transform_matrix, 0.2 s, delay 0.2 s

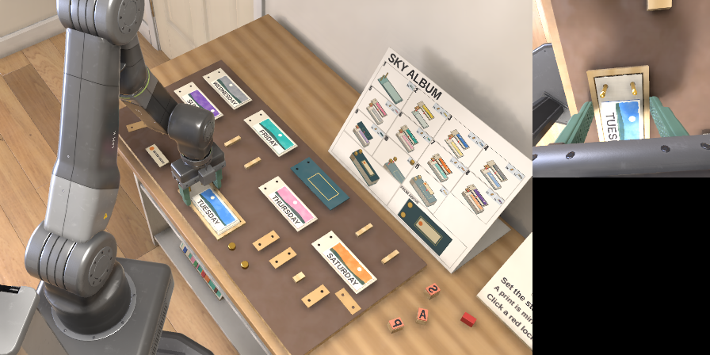R 377 -146 41, 0 0 -100, 71 -71 0, 72. Base. Camera -429 -420 1208, 59 9 -80, 15 -99 0
matrix: 0.707 0.708 -0.002 0.377 0.708 -0.707 0.000 -0.146 -0.001 -0.002 -1.000 0.041; gripper: 0.072
base: 0.000 0.000 0.000

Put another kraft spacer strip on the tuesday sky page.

matrix: 0.707 0.708 -0.002 0.424 0.708 -0.707 0.000 -0.116 -0.001 -0.002 -1.000 0.065
